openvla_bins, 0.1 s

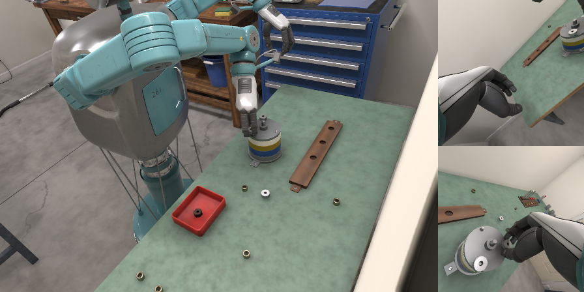R 86 -49 804, 14 75 65, -14 66 -73, 19, tips 14 30 124, 25 63 126, 6 64 125. L 192 -317 991, 14 75 65, -79 -32 53, 30, tips 15 -24 125, 23 -70 126, 6 -69 125. Base. Camera 606, -14 -75 -65

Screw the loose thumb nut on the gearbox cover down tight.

128 128 128 122 95 99 69 128 127 128 128 129 128 128 128 128 128 128 128 128 128 128 81 128 128 128 128 128 128 128 128 128 128 128 128
